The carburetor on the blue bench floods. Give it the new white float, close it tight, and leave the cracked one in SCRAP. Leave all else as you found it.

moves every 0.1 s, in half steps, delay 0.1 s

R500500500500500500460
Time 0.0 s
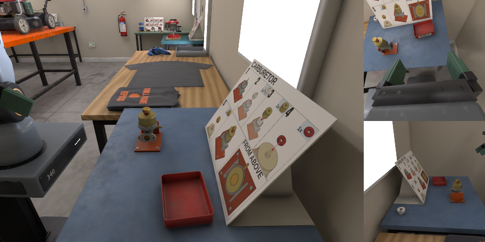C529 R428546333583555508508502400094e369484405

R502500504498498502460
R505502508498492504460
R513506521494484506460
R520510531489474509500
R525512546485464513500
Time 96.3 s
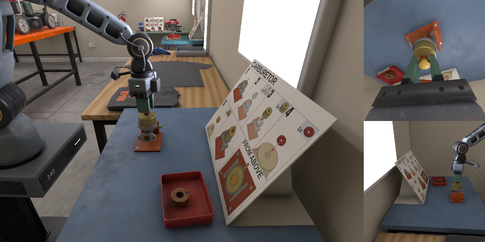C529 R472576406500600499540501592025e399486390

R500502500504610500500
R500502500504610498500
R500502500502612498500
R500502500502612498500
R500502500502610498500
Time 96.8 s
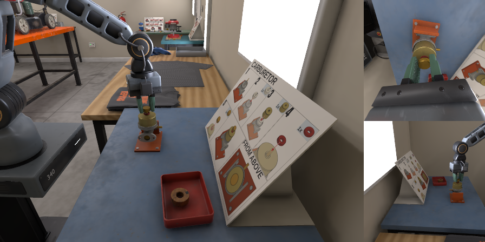C529 R472576406500600500599500514025e399486390

R500502500502610498500
R500502500502612498500
R500502500502612500500
R500502500500604500500
R500502500500566500500
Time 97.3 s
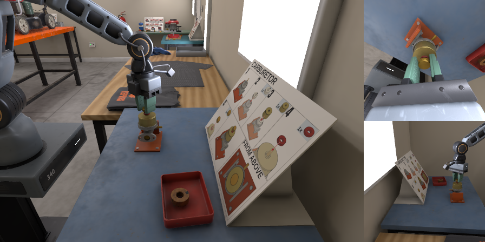C529 R472576406500600500565500424025e399486390

R500502500500526500500
hold
hold
R500502500500498500510
R500502500500498500509
hold
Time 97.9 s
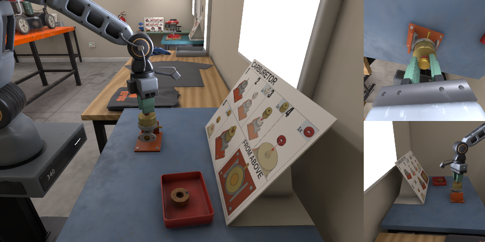C529 R472576406500600500548500412025e399486390

hold
R500500500500492500500
R500500500500454500500
R500500500500414500500
R500500500500394500500
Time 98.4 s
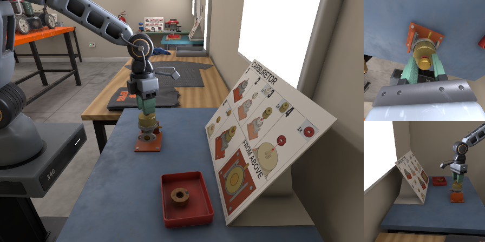C529 R472576406500600500567500425034e399486390

R500500500498390500500
R500500500498388500500
R500500500500388500500
R500498498500388500500
R500498500498390500500
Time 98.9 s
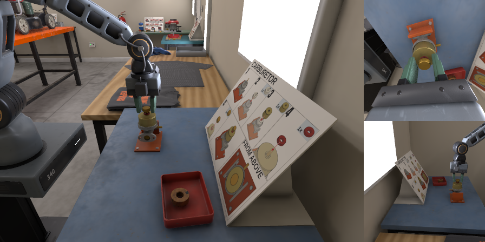C529 R472576406500600500599500517034e399486390

R500500500498390500500
R500500500498388500500
R500500500498388500500
R500500500498390502500
R500500500498390502500
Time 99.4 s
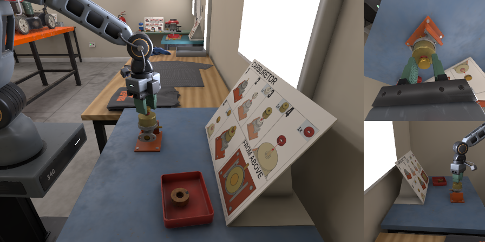C529 R472576406501600500538500593034e399486390

R500500500500388500500
R498500500500388500500
R500500500498390500500
R500500500498390500500
R500498500498388500500
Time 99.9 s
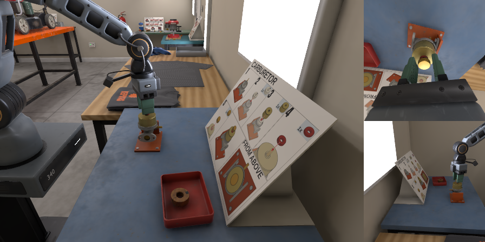C529 R472576406500600500441500581034e399486390

R500498498498388500500
R500500500498390500500
R500500500498390502500
R500500500498388502500
R500500500500388500500
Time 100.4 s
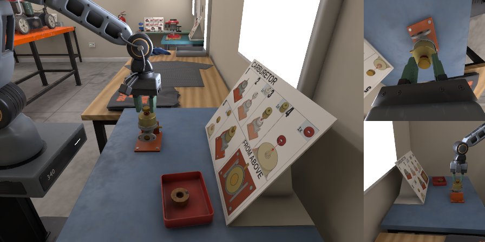C529 R472576406500600500400500493034e399486390

R500500500500390500500
R500498500500390500500
R500500500498388500500
R500500500498388500500
R500500500498396500500
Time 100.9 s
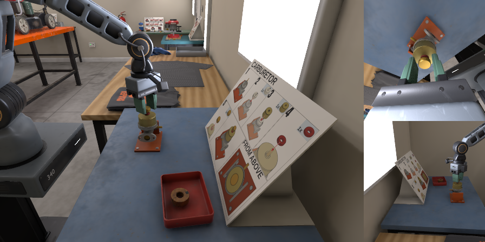C529 R472576406500600500454500411034e399486390

R500500500500434500500
hold
hold
R500500498500500500466
hold
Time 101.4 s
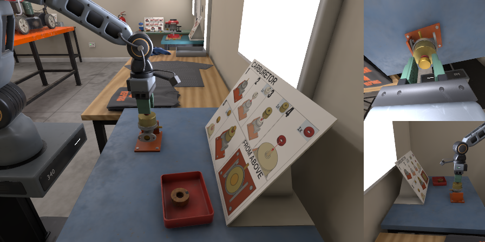C529 R472576406500600500492500400034e399486390

hold
hold
hold
hold
R500498500500508500500
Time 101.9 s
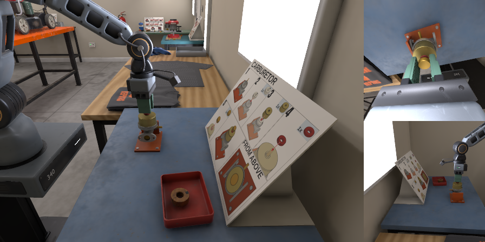C529 R472576406500600500492500400025e399486390

R500498500500546500500
R500500500502586500500
R500500500502606500500
R500500500502610500500
R500500500502612500500
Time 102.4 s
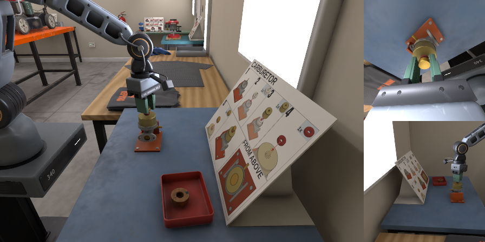C529 R472576406500600500436500424025e399486390

R500500500502612498500
R500500500502612498500
R500500500502610498500
R500500500502610498500
R500498500502612498500
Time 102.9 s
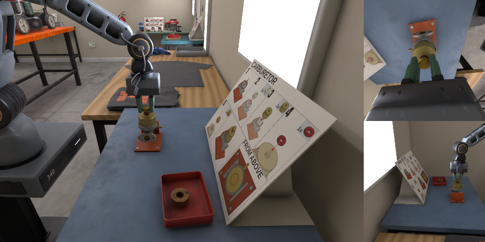C529 R472576406500600500401500514025e399486390

R500498500502612498500
R500500500500612500500
R500500500500612500500
R500500500502610500500
R500500500502610498500
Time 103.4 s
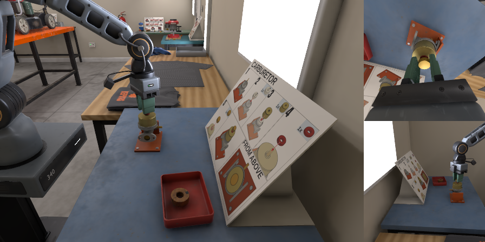C529 R472576406500600500461500592025e399486390

R500498500502612498500
R500500500502612500500
R500500500502610500500
R500498500502610500500
R500498500502612498500
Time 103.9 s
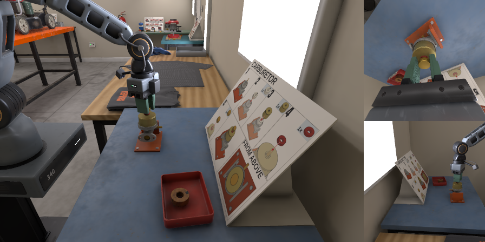C529 R472576406500600499557501582025e399486390

R500498500502612498500
R500500500502612498500
R500500500502612498500
R500500500502610498500
R500500500502610498500
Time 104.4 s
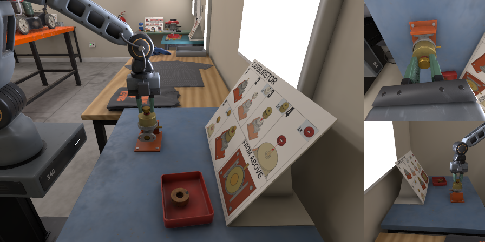C529 R472576406499600499600501494025e399486390

R500500500502612498500
R500500500500612498500
R500500500500604498500
R500500500500566498500
hold
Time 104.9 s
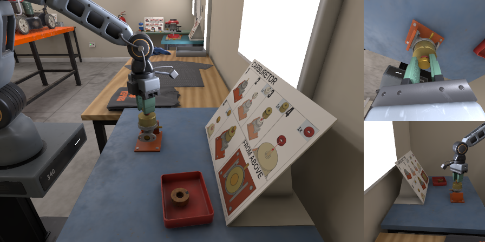C529 R472576406500600500552500415025e399486390

hold
R500498500500500500500
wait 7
R500496500500500500510
R500496500500500500509
hold
hold
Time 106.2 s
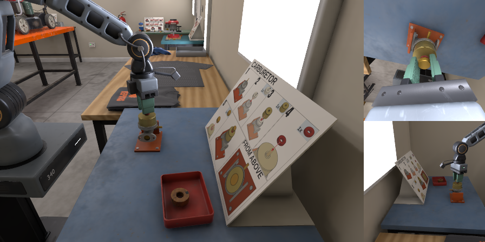C529 R472576406500600500549500413034e399486390

R500502500500476500500
R500502500498432500500
R500500500498400500500
R500500500498390500500
R500500500500390500500
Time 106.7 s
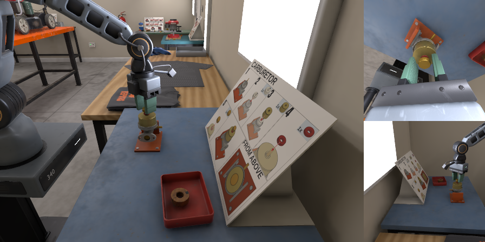C529 R472576406500600500586500448034e399486390

R500500500500390500500
R500500500498388500500
R500500500498388500500
R500500500498390502500
R500500498498390502500
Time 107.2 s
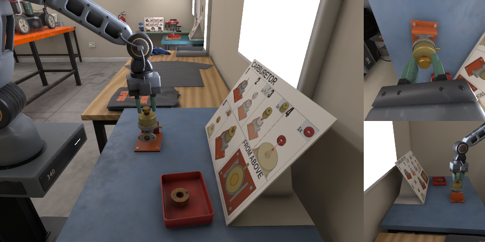C529 R472576406500600500589500546034e399486390

R500500500500388500500
R500500500500388500500
R500500500498390500500
R500500500498390500500
R500500500498388500500
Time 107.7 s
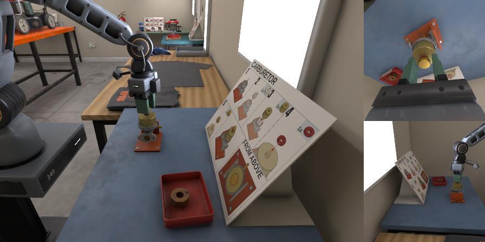C529 R472576406500600500508500600034e399486390

R500500500498388500500
R500500500498390500500
R500500500500390502500
R500498500500388502500
R500500500498388500500
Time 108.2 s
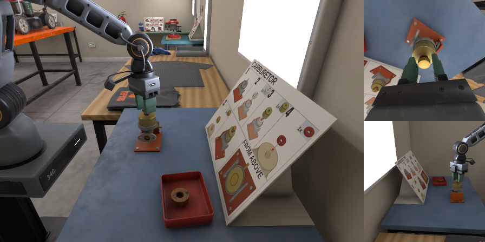C529 R472576406500600500420500560034e399486390

R500500500498390498500
R500500500498390500500
R500500498498388500500
R500500500500388500500
R498500500500390500500
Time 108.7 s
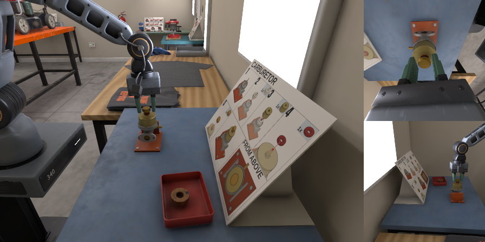C529 R472576406500600500407500463034e399486390

R500500500498390500500
R500500500498388500500
R500500500498388500500
R500500500498414500500
R500498500500458500500
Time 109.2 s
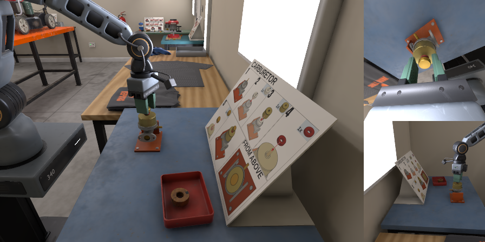C529 R472576406500600500481500402034e399486390

R500498500500488500500
hold
R500500500500500500466
hold
hold
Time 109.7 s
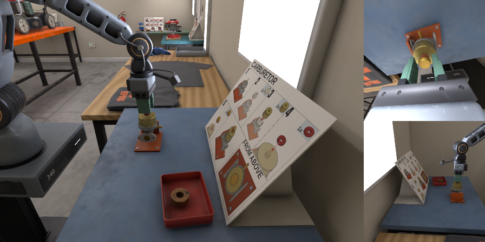C529 R472576406500600500492500400034e399486390

hold
hold
hold
R500500500500526500500
R500500500502568500500
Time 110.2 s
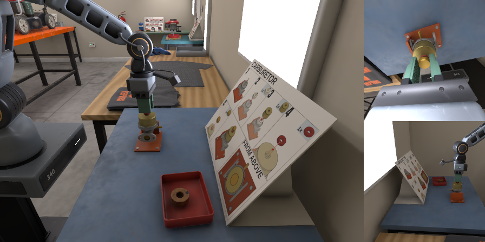C529 R472576406500600500485500401025e399486390

R500500500502598500500
R500500500502610500500
R500500500502612500500
R500500500502612498500
R500500500502610498500
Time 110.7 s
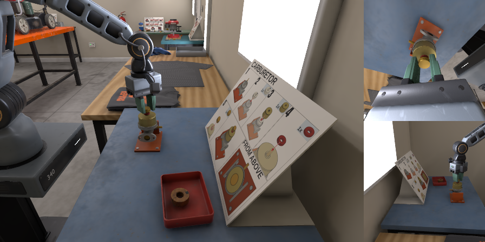C529 R472576406500600499410499456025e399486390

R500500500502610498500
R500500500502612498500
R500500500502612498500
R500500500502610498500
R500500500502610498500
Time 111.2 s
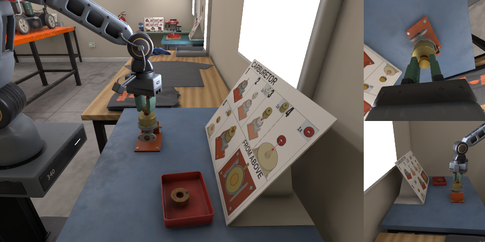C529 R472576406500600500415500553025e399486390

R500500500500612500500
R500500500500612500500
R500500500502612500500
R500500500502610500500
R500500500502610498500
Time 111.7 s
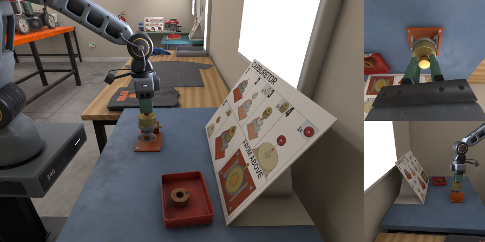C529 R472576406500600499500501600025e399486390

R500500500502612498500
R500500500502612500500
R500500500504612500500
R500500500504612498500
R500500500502610498500
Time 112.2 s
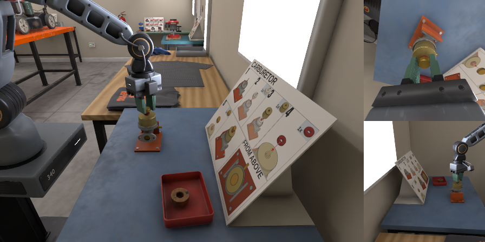C529 R472576406499600500585501552025e399486390

R500500500502610498500
R500500500502612498500
R500500500502612498500
R500500500500610498500
R500500500500610498500
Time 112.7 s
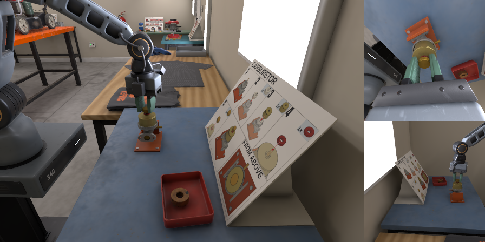C529 R472576406499600500590501455025e399486390

R500500500500612498500
R500500500500588498500
R500500500500544500500
hold
hold
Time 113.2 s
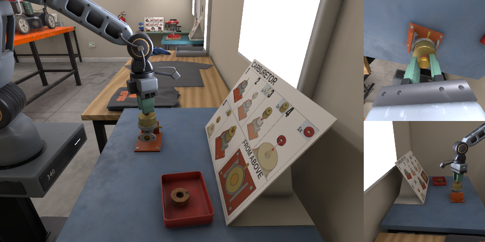C529 R472576406500600500548500412025e399486390

hold
hold
R500502500
hold
hold
R500502500500500500510
R500502500500500500509
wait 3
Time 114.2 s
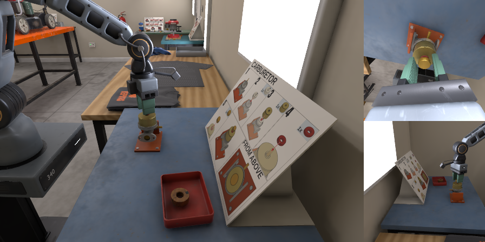C529 R472576406500600500549500413034e399486390

hold
R500500500500476500500
R500500500500432500500
R500500500498400500500
R500500500498390500500
R500500500500390500500
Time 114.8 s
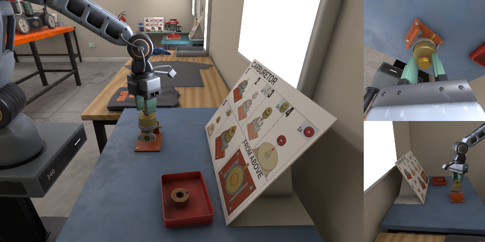C529 R472576406500600500586500448034e399486390

R500500500500390500500
R500500500498388500500
R500500500498388500500
R500500500500390500500
R500500498500390500500
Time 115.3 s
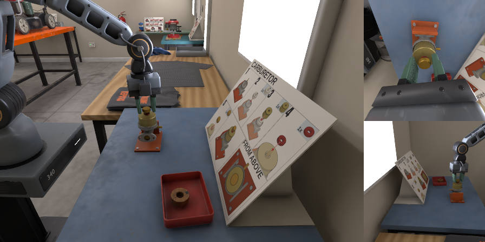C529 R472576406500600500589500546034e399486390

R500500500498388500500
R500500500498388500500
R500500500498390500500
R500500500498390500500
R500500500498388500500
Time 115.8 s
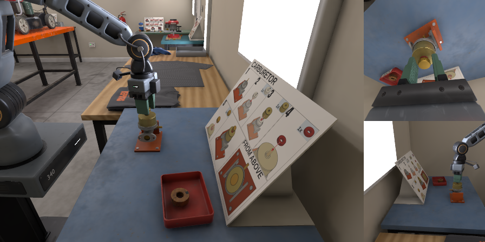C529 R472577406500600500509500600034e399486390

R500500500498388502500
R500500500498390502500
R500500500500390500500
R500500500500388500500
R500498498498388500500
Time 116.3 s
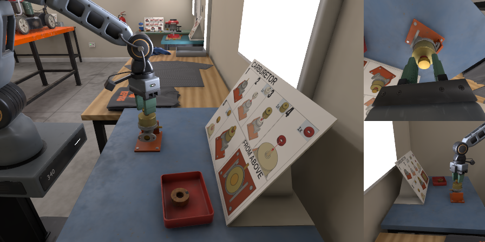C529 R472577406500600500420500560034e399486390

R500500500498390500500
R500500500498390500500
R500500500498388500500
R500500500500388500500
R500500500500390500500
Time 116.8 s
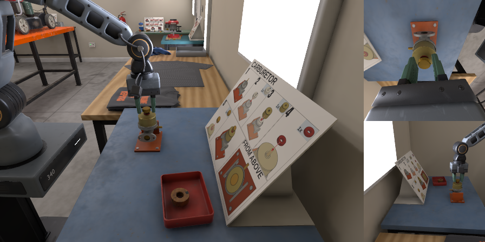C529 R472576406500600500407500463034e399486390

R500500500498390500500
R500500500498388500500
R500500500498388500500
R500500500500414500500
R500500500500456500500
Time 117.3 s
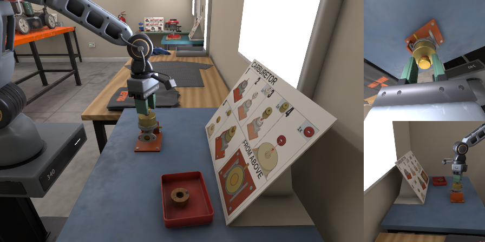C529 R472577406500600500481500402034e399486390

hold
hold
R500500500500502500466
hold
hold
hold
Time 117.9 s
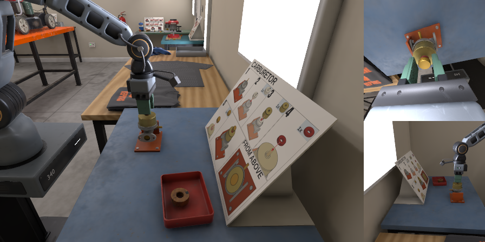C529 R472577406500600500492500400029e399486390

hold
hold
R500500500500524500500
R500500500500568500500
R500500500502598500500
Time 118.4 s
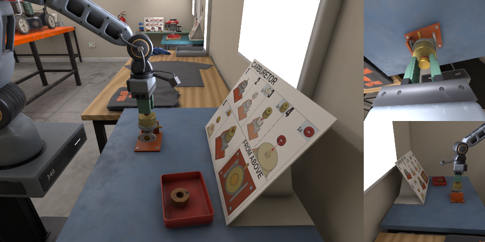C529 R472577406500600500479500402025e399486390

R500500500502608500500
R500500500502612500500
R500500500502612500500
R500500500502612498500
R500500500502610498500
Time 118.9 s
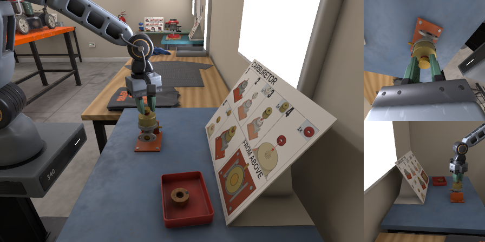C529 R472577406499600500406499465025e399486390

R500500500502610498500
R500500500502612498500
R500500500502612498500
R500500500502612498500
R500500500500610500500
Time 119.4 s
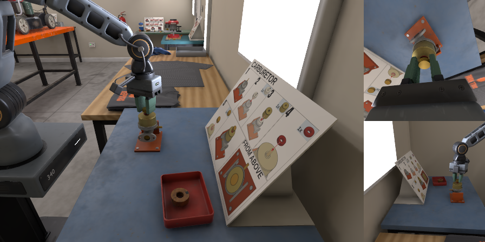C529 R472577406500600500421500561025e399486390

R500500500500610500500
R500500500502612500500
R500500500502612500500
R500500500502610498500
R500500500502610498500
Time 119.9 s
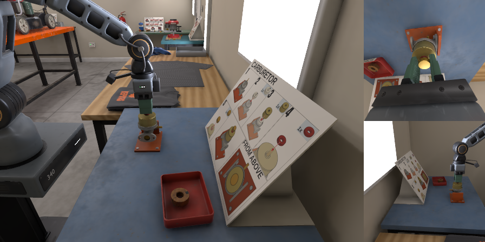C529 R472577406500600499510501599025e399486390

R500500500502612498500
R500500500504612500500
R500500500504612498500
R500500500502612498500
R500500500502610498500
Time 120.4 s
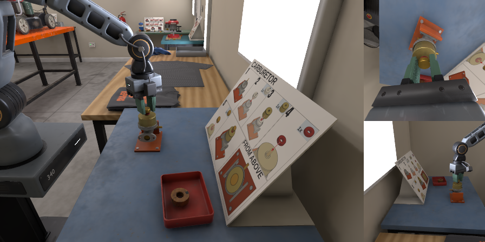C529 R472577406500600500590501543025e399486390

R500500500502610498500
R500500500502612498500
R500500500502612498500
R500500500500612498500
R500500500500610498500
